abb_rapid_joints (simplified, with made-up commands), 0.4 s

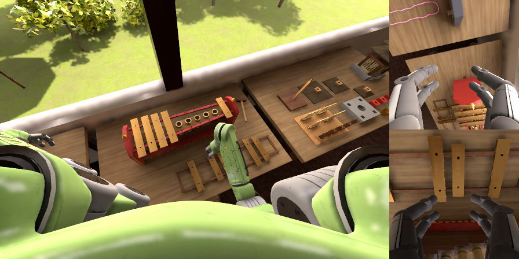R joints -15 -19 16 107 133 131 35, 348 -125 142, 0 1 -100, -38 93 1, 63, tips 18 -40 146, 18 40 146, -18 40 146, -18 -39 146. L joints 66 -6 87 37 105 165 -132, 260 600 387, 0 0 -100, 99 15 0, 64, tips 18 40 147, 18 -39 146, -18 -39 146, -18 40 146. Torso joints 817. Base. Head 0 63. Camera 95 2 924, 45 0 -89, 0 -100 0
T_ROB_R: MoveAbsJ [-14.7,-19.0,16.1,106.9,132.8,131.0,35.0], v10, fine, tool0;
T_ROB_R: g_MoveTo 63.1;
T_ROB_R: Set_thumb [18.4,-39.6,146.3];
T_ROB_R: Set_index [18.4,39.5,146.3];
T_ROB_R: Set_middle [-18.4,39.5,146.1];
T_ROB_R: Set_ring [-18.4,-39.2,146.0];
T_ROB_L: MoveAbsJ [66.0,-6.4,87.3,37.5,105.1,164.6,-132.5], v10, fine, tool0;
T_ROB_L: g_MoveTo 63.9;
T_ROB_L: Set_thumb [18.4,40.4,146.6];
T_ROB_L: Set_index [18.4,-39.5,146.5];
T_ROB_L: Set_middle [-18.4,-39.5,146.5];
T_ROB_L: Set_ring [-18.4,39.6,146.5];
Set_torso [817.3];
Set_base [0.0,0.0,0.0];
Set_head [0.0,63.0];

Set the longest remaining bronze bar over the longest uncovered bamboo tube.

T_ROB_R: MoveAbsJ [-2.1,-22.2,8.1,104.7,144.2,110.4,34.2], v300, fine, tool0;
T_ROB_R: g_MoveTo 63.2;
T_ROB_R: Set_thumb [18.4,-39.7,146.3];
T_ROB_R: Set_index [18.4,39.2,146.3];
T_ROB_R: Set_middle [-18.4,39.1,146.1];
T_ROB_R: Set_ring [-18.4,-39.6,146.0];
T_ROB_L: MoveAbsJ [66.0,-6.4,87.3,37.5,105.0,164.6,-132.5], v10, fine, tool0;
T_ROB_L: g_MoveTo 64.1;
T_ROB_L: Set_thumb [18.4,40.9,146.8];
T_ROB_L: Set_index [18.4,-39.5,146.9];
T_ROB_L: Set_middle [-18.4,-39.5,146.9];
T_ROB_L: Set_ring [-18.4,39.6,146.9];
